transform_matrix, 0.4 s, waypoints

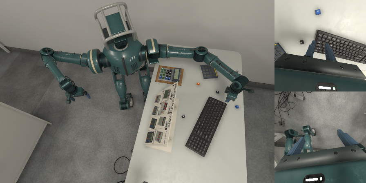R 277 -365 186, 0 0 -100, 0 -100 0, 110. L 431 674 125, 4 6 -100, 81 -59 0, 32. Base. Camera 796 109 1134, -47 -5 -88, 12 99 -12
right matrix: 1.000 -0.001 0.002 0.277 -0.001 -1.000 0.000 -0.365 0.002 0.000 -1.000 0.186; gripper: 0.110
left matrix: 0.584 0.810 0.043 0.431 0.808 -0.586 0.056 0.674 0.071 0.002 -0.997 0.125; gripper: 0.032
base: 0.000 0.000 0.000

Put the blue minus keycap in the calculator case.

left matrix: 0.278 0.953 0.117 0.458 0.869 -0.302 0.392 0.752 0.409 -0.007 -0.912 0.100
